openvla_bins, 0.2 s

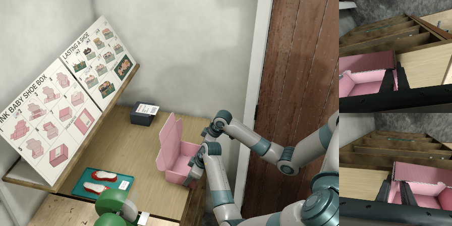R 143 195 1736, -35 64 68, -34 59 -73, 25. L 76 311 1597, -35 62 70, -36 60 -71, 9. Base. Camera 2159, -4 -78 -63

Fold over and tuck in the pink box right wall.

128 128 128 128 128 128 0 128 128 128 128 128 128 0 128 128 128
